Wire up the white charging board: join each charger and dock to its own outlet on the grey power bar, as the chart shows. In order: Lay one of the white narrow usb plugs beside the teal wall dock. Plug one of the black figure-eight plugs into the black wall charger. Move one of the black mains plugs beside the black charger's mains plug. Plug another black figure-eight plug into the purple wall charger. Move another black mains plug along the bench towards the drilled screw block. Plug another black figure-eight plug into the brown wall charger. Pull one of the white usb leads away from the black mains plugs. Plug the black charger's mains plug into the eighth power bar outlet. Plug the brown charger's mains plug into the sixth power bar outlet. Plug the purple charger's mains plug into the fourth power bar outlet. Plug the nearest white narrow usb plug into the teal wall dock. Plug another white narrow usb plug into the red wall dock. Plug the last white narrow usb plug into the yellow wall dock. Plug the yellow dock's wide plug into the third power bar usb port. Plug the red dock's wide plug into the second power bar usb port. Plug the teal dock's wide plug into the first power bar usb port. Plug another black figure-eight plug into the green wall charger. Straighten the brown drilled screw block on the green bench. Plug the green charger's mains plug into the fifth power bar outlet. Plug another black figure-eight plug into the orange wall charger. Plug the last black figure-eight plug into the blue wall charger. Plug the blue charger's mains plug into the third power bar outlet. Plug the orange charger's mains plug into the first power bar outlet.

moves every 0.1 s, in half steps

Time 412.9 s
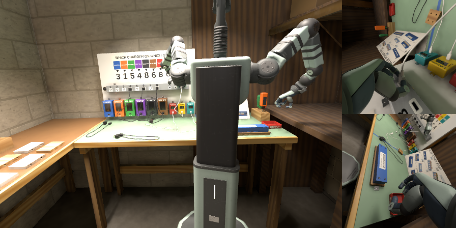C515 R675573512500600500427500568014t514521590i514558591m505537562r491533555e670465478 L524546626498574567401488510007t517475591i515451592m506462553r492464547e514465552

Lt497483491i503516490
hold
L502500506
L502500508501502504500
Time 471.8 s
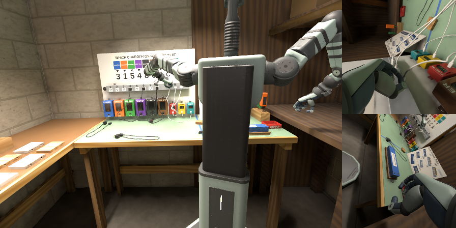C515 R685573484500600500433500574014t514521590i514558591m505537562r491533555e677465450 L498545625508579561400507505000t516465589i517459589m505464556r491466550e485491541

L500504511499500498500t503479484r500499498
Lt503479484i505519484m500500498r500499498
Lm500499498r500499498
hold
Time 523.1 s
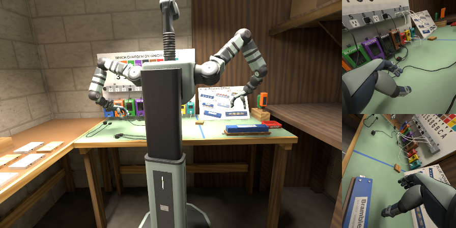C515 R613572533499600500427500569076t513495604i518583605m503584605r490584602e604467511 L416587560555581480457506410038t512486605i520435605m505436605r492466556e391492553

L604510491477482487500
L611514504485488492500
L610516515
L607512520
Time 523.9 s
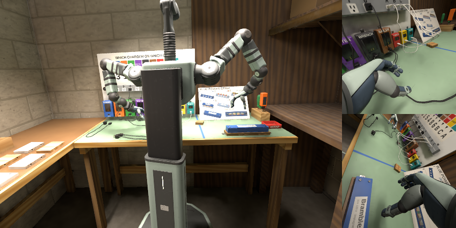C515 R613572533499600500427500569076t513495604i518583605m503584605r490584602e604467511 L450591564560577476464499407038t512486605i520435605m505436605r492466556e393493557

hold
L499498498
B500499500
B497493502
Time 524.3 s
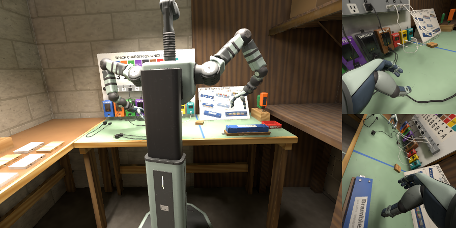C515 R613572533499600500427500569076t513495604i518583605m503584605r490584602e605467510 L450591564560577476464499407038t512486605i520435605m505436605r492466556e393493557

B493480506
R503500495500500500500 B488466510
B483454512
B480446514
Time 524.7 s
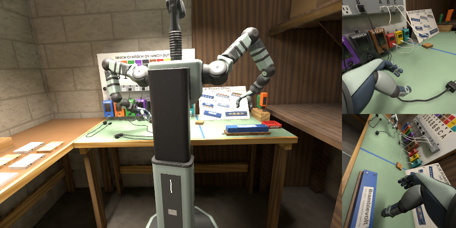C515 R624572527500600500426500567076t513495604i518583605m503584605r490584602e614467505 L460591552560577478467499406038t512486605i520435605m505436605r492466556e402493547

B479441516
R499500498 B480442516
L495502504499500498500 B481446515
R495498503 B484455512
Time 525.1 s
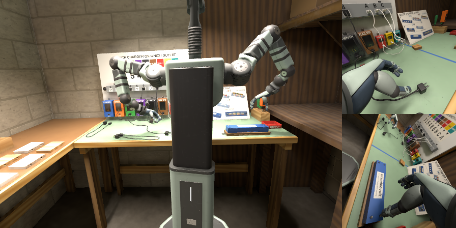C515 R641573518499600500423499564076t513495604i518583605m503584605r490584602e633467495 L476591537561577481470500404038t512486605i520435605m505436605r492466556e419493527

B488467509
B493481505
hold
hold
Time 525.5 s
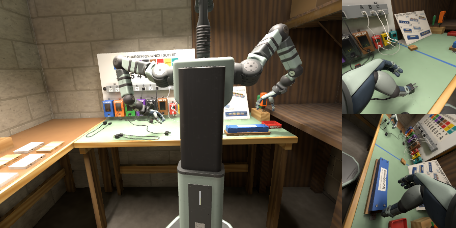C515 R648573514499600500422499562076t513495604i518583605m503584605r490584602e641467492 L483591530562577482472500404038t512486605i520435605m505436605r492466556e426493519

hold
hold
hold
hold
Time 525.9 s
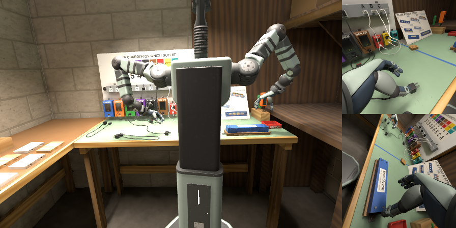C515 R647572515500600500422500562076t513495604i518583605m503584605r490584602e640467492 L482591531562576482472500404038t512486605i520435605m505436605r492466556e426493520

hold
hold
hold
hold
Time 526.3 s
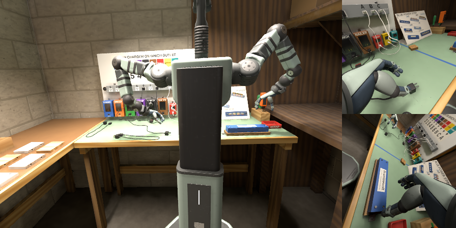C515 R647572515500600500422500562076t513495604i518583605m503584605r490584602e641467491 L482591531562576482472500404038t512486605i520435605m505436605r492466556e426493520

L492528500
L485554499
L493566497
L503558495
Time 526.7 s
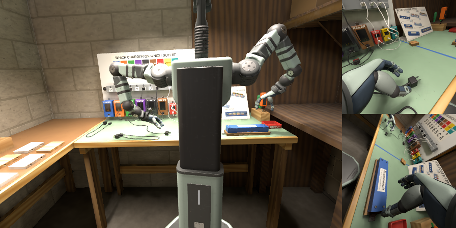C515 R647572515500600500422500562076t513495604i518583605m503584605r490584602e641467491 L480600531562576482472500404038t512486605i520435605m505436605r492466556e422502516

L507536496500498502500
L503512497
hold
hold
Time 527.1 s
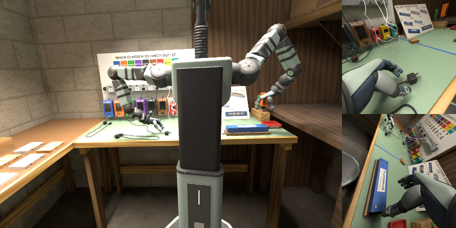C515 R647572515500600500422500562076t513495604i518583605m503584605r490584602e641467492 L481604531562577482473500404038t512486605i520435605m505436605r492466556e420507513

L515502501498502492500
L529506501496504484500
L535508502495504481500
L533512501496504482500
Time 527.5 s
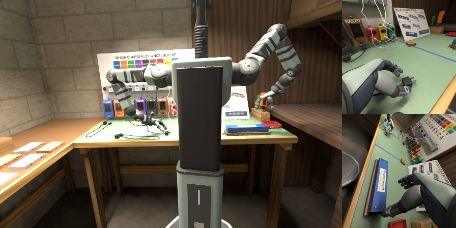C515 R647572515500600500422500562076t513495604i518583605m503584605r490584602e641467492 L487606531569569479470500405038t512486605i520435605m505436605r492466556e418512510

L523524501497502488500
L510536500
L502532500
L500520498
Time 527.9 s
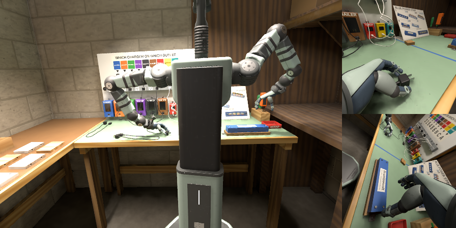C515 R647572515500600500422500562076t513495604i518583605m503584605r490584602e641467492 L489612531571567478470500405038t512486605i520435605m505436605r492466556e417521503

hold
L500504498
hold
hold
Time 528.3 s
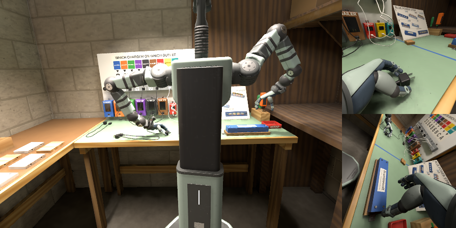C515 R647572515500600500422500562076t513495604i518583605m503584605r490584602e641467492 L489612532571567478470501405037t512486605i520435605m505436605r492466556e417523502

Lt500497499i500501500m500501500
Lt500493499i500505500m500504500
Li500508500m500508500
Lt500496500i500510500m500510500
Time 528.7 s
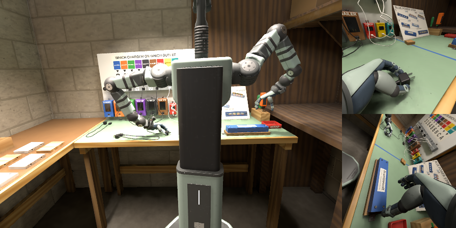C515 R647572515500600500422500562076t513495604i518583605m503584605r490584602e641467492 L489612532571567478470501405027t512480604i520441605m506440605r492466556e417523502

Lt500497500i500504500m499504500
Lt500497500i500504500m499505500
Lt501494499i500504499m499503499
Lt502477493i499512497m499512496r500500498
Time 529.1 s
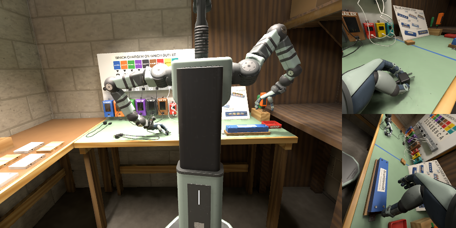C515 R647572515500600500422500562076t513495604i518583605m503584605r490584602e641467492 L490612532571567478470501405023t513479604i520444605m506443605r492466556e417523502

Lt505463482i497520492m499519491
Lt505460479i497522491m499521490r500500497
L498496499500498500500
L492478508500492500500t504466484i497520493m499518493r500500498
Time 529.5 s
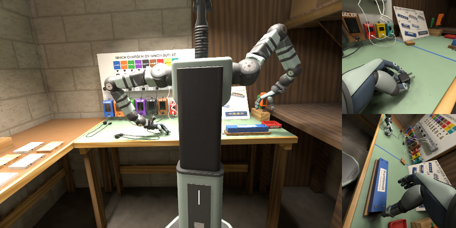C515 R647572515500600500422500562076t513495604i518583605m503584605r490584602e641467492 L489611532571567479471501404017t513477604i523447605m499448603r492466553e417522502

L486458518499486502500t504464483r500500498
L483428533500478500500t504472488i493518494m505510496r500500498
L477408542500474500500t503480493i495517495m503509497r500500498e525406564
L471398544500474500500t502488497i496513497m503506498r500500498e534396556
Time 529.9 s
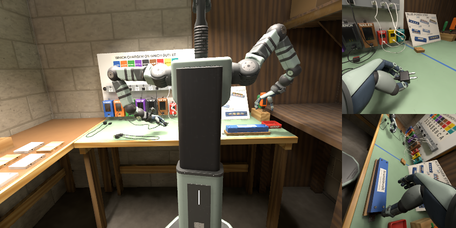C515 R647572515500600500422500562076t513495604i518583605m503584605r490584602e641467492 L485596540573567490486500401015t512474604i522444606m504449605r492466550e420508513

L467396543500474500500t501493498i497511497m501504499r500500498e541394546
L462398540500476498500t501493498r500499498
L458396539501478498500t501493499i498509498m501502500
L455398537502480500500t501493499i498508498
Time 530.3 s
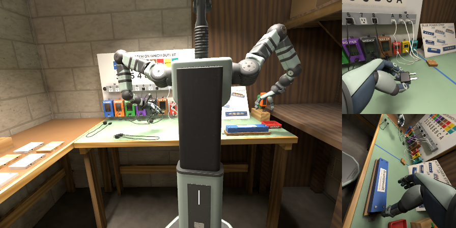C515 R647572515500600500422500562076t513495604i518583605m503584605r490584602e640467491 L478578548574567501501500400017t512477604i522445606m504450605r492465548e429486520

L452402534500482500500t501494499i498507499m501500500r500500501
L448404533500482500500t501495499i498506499r500500502
L442406534500480498500r500501503
L439410537500474500500t501496499
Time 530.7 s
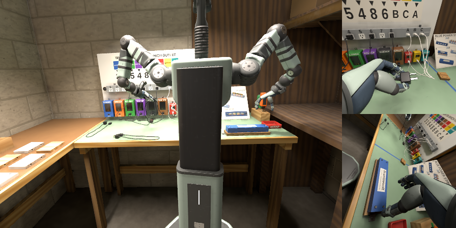C515 R647572515500600500422500562076t513495604i518583605m503584605r490584602e640467491 L465556557573567512517500401017t512477605i522445607m505450605r492465550e441467518

L437420537500466500500r500501502
L439432537502462500500i498506498r500500502e548458495
L445448535502460500500t501496499m500499500r500500502e547472510
L450462534500460500500e543478510
